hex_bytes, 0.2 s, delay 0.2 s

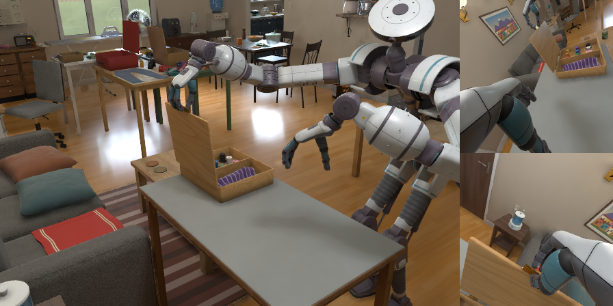R -206 504 1677, -2 100 -2, -81 -3 -59, 13, tips 22 43 152, 30 76 153, 6 78 154. L 255 611 1302, -1 100 -1, 97 0 -26, 112, tips 21 8 153, 30 -124 155, 6 -124 154. Base. Camera 915, -1 40 92, 100 3 0

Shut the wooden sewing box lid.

800800800800800800F2C80987A7D28007C17DF8007E37F28008008008008008000EC800800800800800800800800800800800800
